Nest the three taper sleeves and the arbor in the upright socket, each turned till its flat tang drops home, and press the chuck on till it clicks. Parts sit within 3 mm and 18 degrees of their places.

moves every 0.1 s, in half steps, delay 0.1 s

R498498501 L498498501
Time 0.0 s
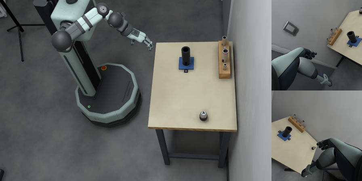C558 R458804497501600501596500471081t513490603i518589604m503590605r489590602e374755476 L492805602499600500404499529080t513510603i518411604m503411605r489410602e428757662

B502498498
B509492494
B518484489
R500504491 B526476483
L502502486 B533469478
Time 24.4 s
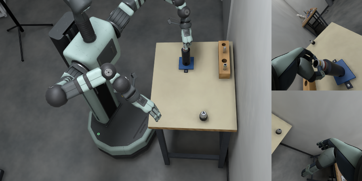C558 R463804404501600500585500447081t513490603i518589604m503590605r489590602e376755405 L513861531498600499492501600011t514477591i514446592m505462553r491464547e472806607

hold
Lt500491496i502511495
Lt500496498i501505498
Lt500501500i500500501
Li500499500
hold
Lt500501500i500499499
Lt500503500i500498500
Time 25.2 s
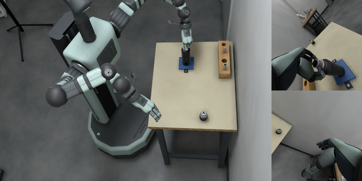C558 R463804404501600500585500447081t513490603i518589604m503590605r489590602e377755405 L513862531498600499492501600013t514479591i514444592m505462553r491464547e472806607

Lt499507500i499493499m500501502r500501502
Lm500501505r500501504
Lt499503500i499496500m500501506r500501504
Lt500499499i500499500m500501506r500501505
L498486501m500500505r500501504
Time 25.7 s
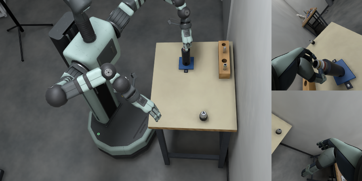C558 R463804404501600500585500447081t513490603i518589604m503590605r489590602e377755405 L513862531498600499492501600022t513485591i514438592m505464558r492465551e472806607

L498470501r500501504
L497462499t500499500
L497464499
L497474499
L498488501
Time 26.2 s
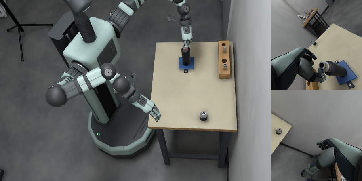C558 R463804404501600500585500447081t513490603i518589604m503590605r489590602e377755405 L513854531499600499492501600020t513483590i514438591m505464562r492466555e472805606

hold
hold
hold
L496498500
Lt500500501i500500501
Lt501503505i500495507m500500507
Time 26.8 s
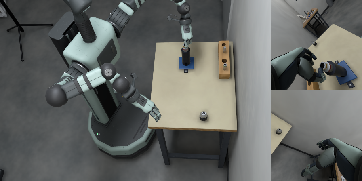C558 R463804404501600500585500447081t513490603i518589604m503590605r489590602e377755405 L513854531499600499492501600020t513483590i514438591m505464562r492466555e472804606

Lt500512512i502486513m499495524
Lt502522512i503478511m499473538
Lt500522508i504480505m500453535
Lt499516501i505489500m501454518
Li504496499m501471504
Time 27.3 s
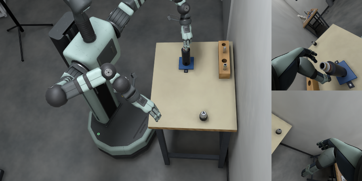C558 R463804404501600500585500447081t513490603i518589604m503590605r489590602e377755405 L513854531499600499492501600072t515506604i517413605m504431605r492466555e472804606

Li502499500m501487499
Lt499501500
Lm500498500
hold
Lt500493501i500502501m500502500
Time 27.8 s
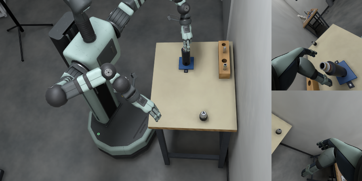C558 R463804404501600500585500447081t513490603i518589604m503590605r489590602e377755405 L513854531499600499492501600080t513511603i520411604m505410605r492466555e472804606

L501492497500496500500t500490501i500505501m500506500
L508486494500488500500t500489501i500508501m500509500
L523486488500478500500t500489500i500510500m500511500
L537494479500470500500t500489500i500510500m500511500
L545502474502464499500t500489500i500510500m500511500
L551508471502464499500i500510500m500511500
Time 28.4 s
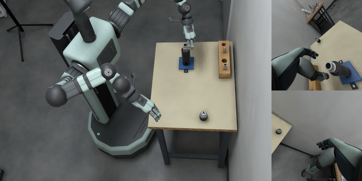C558 R463804404501600500585500447081t513490603i518589604m503590605r489590602e377755405 L518852528498600499478501598059t513495605i520423605m505423605r492466555e474801605

L553510472499464498500t500493500i500511500m500511500
L553510472499464498500i500506500m500505500
L553510472500464500500t500496500i500505500m500505500
L553510470500464500500t500500499i500501500m500501500
L554512470501462497500t500494499i500504499m500504499r500500499
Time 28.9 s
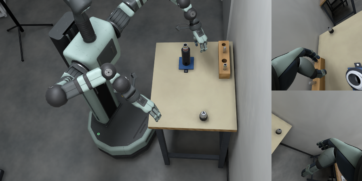C558 R463804404501600500585500447081t513490603i518589604m503590605r489590602e376755405 L533855520498600499447500585036t513485605i520436606m505436605r492466555e481792596

L554510470501464497500t500499500i500502500m500501500r500501500
L553510472499464498500t500496500i500503500m500502500r500501500
L553510472499464498500t501490498i500506499m500506499r500500498
L553514472501464497500t500501500i500499500m500499500r500499500
L553516470502464499500m500498500
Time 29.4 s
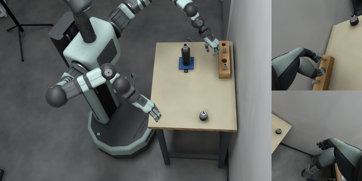C558 R463804404501600500585500447081t513490603i518589604m503590605r489590602e376755405 L548859512499600499422500562026t513479604i520441605m505440605r492467555e489786581

L551522471500464500500
L550528474499464498500r500500501
L543538479501464497500
L536544482501468497500
L523542488500478500500
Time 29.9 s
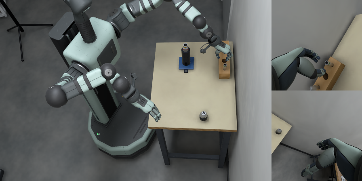C558 R463805404501600500585500447081t513490603i518589604m503590605r489590602e376755405 L562866505499600500406500533032t513483604i520438605m505438605r492466556e497787562

L508534494500488500500
L500518500
hold
hold
hold
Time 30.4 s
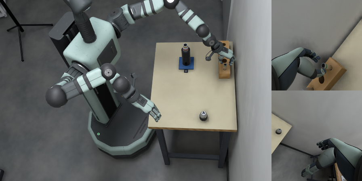C558 R463804404501600500585500447081t513490603i518589604m503590605r489590602e376755405 L565874503499600500402500522032t513483604i520438605m505438605r492466556e499792555

hold
L496508500t500498500i500502500m500501500
L492520501t500499500i500501500m500501500
L492528501t500494500i500503500m500502500r500500499
L496526502t500498500m500502500r500501500
L498514501t500498500m500501500r500500499
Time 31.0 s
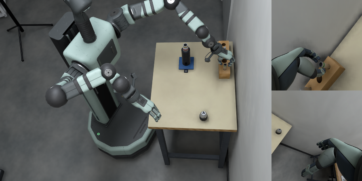C558 R463804404501600501585500447081t513490603i518589604m503590605r489590602e376755405 L564878503500600500403500522029t513481604i520440605m505439605r492466555e499794554

L498504501501500497500t500494499i500504499m500504499r500500498
Lt500501500i500501500m500500501r500500501
Lt500501500i500501500m500500501r500500501
Lt500499501i500503501m500503501
Li500504500m500505500
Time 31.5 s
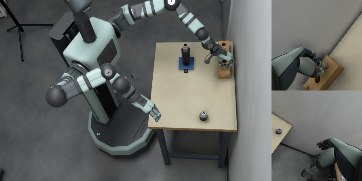C558 R463804404501600500585500447081t513490603i518589604m503590605r489590602e376755405 L564880503501600500403501522024t513478604i520443605m505441605r492466555e499795554

Lt500496501i500505500m500506500
Lt500495500i500504500m500505500
Lt500496499i500502500m500502499
Lt500492497i500505498m500504498r500500498
Lt501490497i499506498m500505498
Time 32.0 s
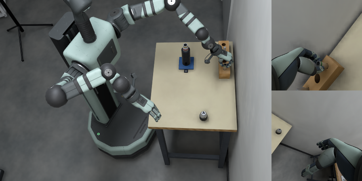C558 R463804404501600500585500447081t513490603i518589604m503590605r489590602e376755405 L564880503501600500403501522014t513474605i520448606m505448606r492466555e499795554

Lr500500497
hold
L498496501m500503499r500500498
L498490501r500500498
L498484501r500500498
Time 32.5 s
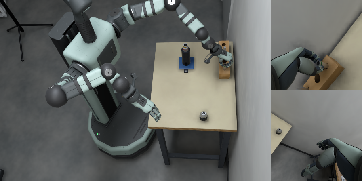C558 R463804404501600500585500447081t513490603i518589604m503590605r489590602e376755405 L564880503501600500403500522011t513473604i520448605m505449605r492466552e499795554

L497468499500506500500
L497450499500510500500r500500498
L496428502500516500500e491472524
L495412502498520501500
L485400506498526501500r500499498
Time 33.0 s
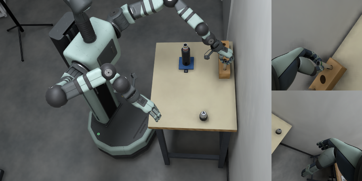C558 R463805404501600501585500447081t513490603i518589604m503590605r489590602e376755405 L564870503501600500404501529011t513473604i520448605m505449605r492466549e498790557

L476398510500532500500
L464406518500536500500
L456422524501538502500
L447438530501538502500i499506498r500499499
L441450530500538500500
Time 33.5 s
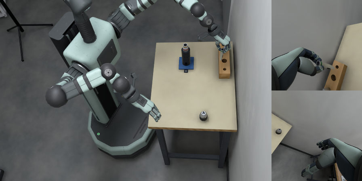C558 R463804404501600501585500447081t513490603i518589604m503590605r489590602e376755405 L558845507500600500417501556011t513473604i520448605m505449605r492465547e491779571

L438458532500540500500
L435466535500538500500
L431474537500538500500e474522560
L427480537501538502500e474526555
L427486537501538502500
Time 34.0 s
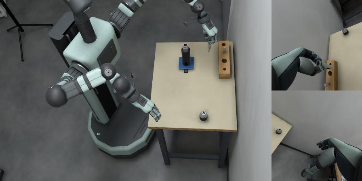C558 R463804404501600501585500447081t513490603i518589604m503590605r489590602e376755405 L541835516501600500442501581011t513473604i520448605m505449605r492464546e482780588

L426490539500538500500
L424494540500538500500e476546545
L426498539501534502500e483554536
L437500534501530502500e488550527
L449500527501524502500
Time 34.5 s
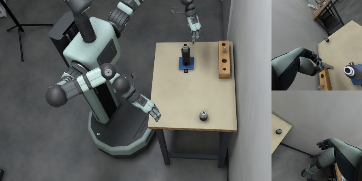C558 R463804404501600500585500447081t513490603i518589604m503590605r489590602e376755405 L522833527501600499473501596011t513473604i520448605m505449605r492464546e475791602

L462500519501516502500
L476498510500510500500
L485498506502506499500
L491498504
hold
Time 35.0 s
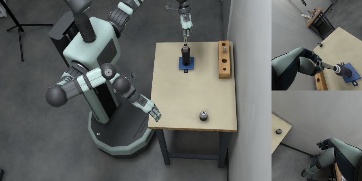C558 R463804404501600500585500447081t513490603i518589604m503590605r489590602e377755405 L513833531500600499487501599011t513473604i520448605m505449605r492464546e473798605

hold
hold
hold
hold
L497502499497500499500
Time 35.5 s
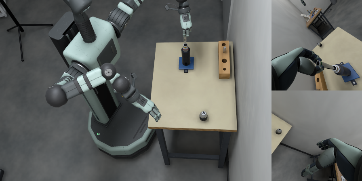C558 R463804404501600500585500447081t513490603i518589604m503590605r489590602e377755405 L513833532500600500487500599011t513473604i520448605m505449605r492464546e473798605

L496506500496498495500
L496516500498496495500
L496524500498496496500
L496530500
L497534499
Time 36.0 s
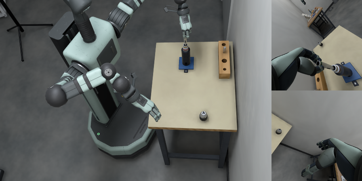C558 R463804404501600500585500447081t513490603i518589604m503590605r489590602e376755405 L513837531503600498485503599011t513473604i520448605m505449605r492464546e471802607

L497542499
L498550501
L496548500
L496540500
L498532501
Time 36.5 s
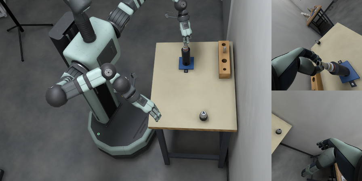C558 R463804404501600500585500447081t513490603i518589604m503590605r489590602e377755405 L513849531503600498485503599011t513473604i520448605m505449605r492464546e470808608

L498522501
L497510499
L497502499
hold
hold
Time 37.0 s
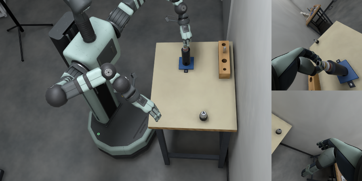C558 R463804404501600500585500447081t513490603i518589604m503590605r489590602e377755405 L513854531503600498485503599011t513473604i520448605m505449605r492464546e469809608

Lt501494498i499504499m500502499
Lt500498500i500502500m500501500
Lt500501500i500499500m500499500
hold
Li500499500m500499500
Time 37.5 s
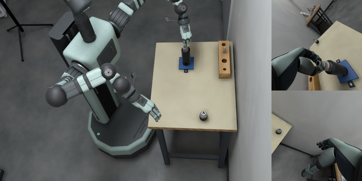C558 R463804404501600500585500447081t513490603i518589604m503590605r489590602e377755405 L513854532503600498485503599014t513474604i520447605m505448605r492464546e469809608

Lt500501500i500499500m500499500
Lt500503500i500497500m500497500
Lt500505500i500496500m500496500
Lt500504500m500496500r500501502
Lm500497500r500501504
Li500499500r500502506
Lr500501505
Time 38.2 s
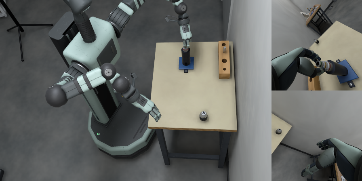C558 R463804404501600500585500447081t513490603i518589604m503590605r489590602e377755405 L513854532503600498485503599023t512479604i520443605m505443605r492465548e469809608

L497496499t500501500i500499500m500499500r500501505
L497484499500498500500t500502500i500497500m500497500r500500503
L500472500500494500500
L521472502500486500500t500502500
L542482501501476502500
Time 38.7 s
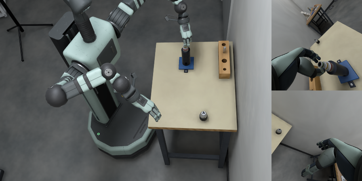C558 R463804404501600500585500447081t513490603i518589604m503590605r489590602e377755405 L513851531503600498483503599027t512480604i520440605m505440605r492466555e470809608

L562502501501468502500
L572520501500466500500
L578526503500464500500
L576528504500464500500
L576528504500464500500
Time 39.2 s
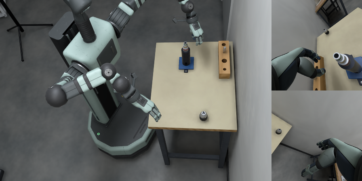C558 R463804404501600500585500447081t513490603i518589604m503590605r489590602e377755405 L530853532502600499457502590029t512481604i520440605m505440605r492466555e474801604

L575528502500464500500e532476464
L575528502500464500500e536482458
L573528503500466500500
L573528503500466500500
L571532504502466499500
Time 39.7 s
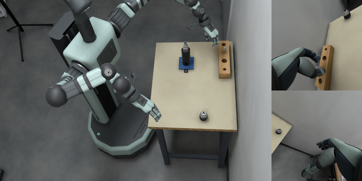C558 R463804404501600500585500447081t513490603i518589604m503590605r489590602e376755405 L551861532501600499430501571029t512481604i520440605m505440605r492466555e483795595

L567534503502466499500
L557538501500468500500
L538532501500476500500
L518524501500484500500
L504512500
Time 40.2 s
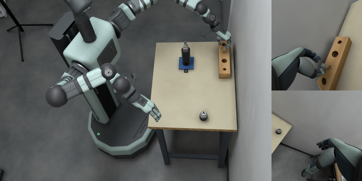C558 R463805404501600500585500447081t513490603i518589604m503590605r489590602e376755405 L567871533500600500413500549029t512481604i520440605m505440605r492466555e492795581

hold
hold
hold
hold
L499512503t500497500i500503500m500503500
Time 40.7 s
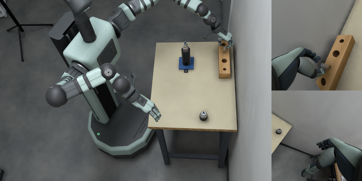C558 R463804404501600500585500447081t513490603i518589604m503590605r489590602e376755405 L568873533500600500411500546029t512481604i520440605m505440605r492466555e492795580

L500524504501500497500t501496500i500502500m500502500
L499530503t500499500m500501500
L500526500t500499500i500501500m500501500
L498516501500500500500t500495499i500504499m500503499r500500499
Lt500499500i500501500m500501500r500500501
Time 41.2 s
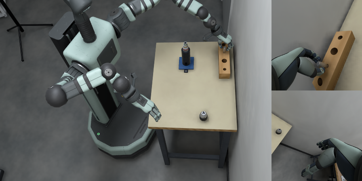C558 R463804404501600500585500447081t513490603i518589604m503590605r489590602e376755405 L569880533501600500411500546024t513479604i520442605m505442605r492466555e493798579

hold
Lt500501500i500501500m500501500r500500501
Lt500497500i500505500m500504500
hold
Lt500496500i500505500m500504500
Lt500497500i500504500m500504500
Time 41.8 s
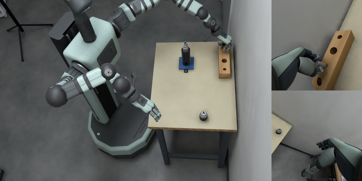C558 R463804404501600500585500447081t513490603i518589604m503590605r489590602e376755405 L569880533500600500411500546015t513475604i520448605m505446605r492466556e493798578

Lt500497500i500503500m500504500
Lt500499500i500501500
Lt500497499i499502499m500500499r500500499
Lr500500498
Lt501496499i499504499m500501500r500500497
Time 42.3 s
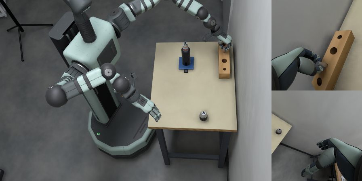C558 R463804404501600500585500447081t513490603i518589604m503590605r489590602e376755405 L569880533500600500411500546010t512473604i520450605m505450605r492466555e493798578

Li500504499
L497492499t501496499r500500498
L497486499t501495499m500502499r500500498
L497472499t501494499i499504499r500500498
L496458502r500500498
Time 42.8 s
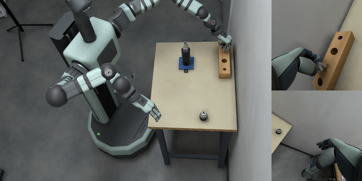C558 R463804404501600500585500447081t513490603i518589604m503590605r489590602e376755405 L569878533500600500411500546009t513472604i520451605m505450605r492466552e493798579

L497444499m500502499r500499498
L497440499t501493498i499504499m500503499
L497452499t501492497i499505498r500499498
L496470500t501491497m500504498
L498484501r500499498
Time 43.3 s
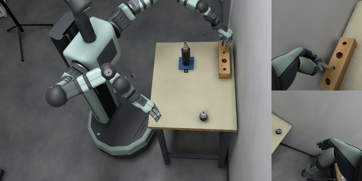C558 R463804404501600500585500447081t513490603i518589604m503590605r489590602e376755405 L569866533501600500411500546008t513471604i520451605m505450605r492465549e491792580

L498494501
hold
hold
hold
L497488499500502500500
L497476499500504500500
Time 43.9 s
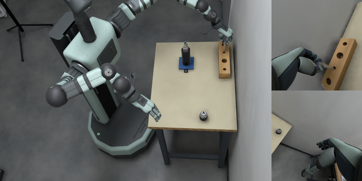C558 R463804404501600500585500447081t513490603i518589604m503590605r489590602e376755405 L569865533500600500411500546008t513471604i520451605m506451604r492464547e491792581

L495458498500508500500
L489442500500514500500e491488510
L480422500499520498500
L469412498499526498500
L455412498500532500500
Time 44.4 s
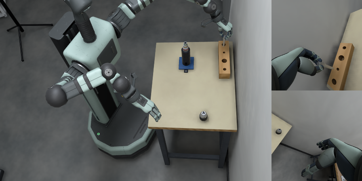C558 R463804404501600500585500447081t513490603i518589604m503590605r489590602e376755405 L567851533501600500418501557008t513471604i520451605m506451604r492464547e489788584

L442416497500536500500
L433430497499536498500
L424444496499536498500
L418458497500538500500
L413466497500536500500
